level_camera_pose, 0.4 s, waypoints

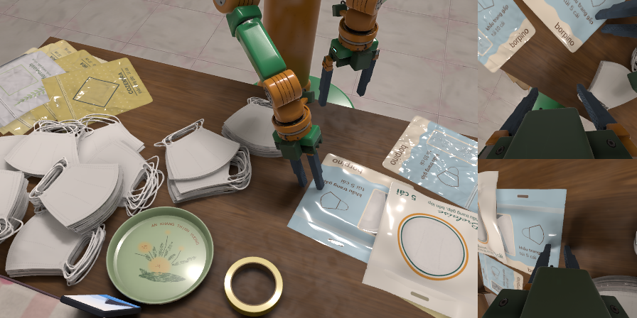R 146 735 534, 31 93 -18, -81 36 45, 26. L 218 652 700, 0 100 0, -94 0 -34, 80. Camera 755, 0 78 63, 100 0 0
R536684384531593482419536545026 L554663425500600500406500466080

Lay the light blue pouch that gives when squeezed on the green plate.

R538684383531593482419536546027
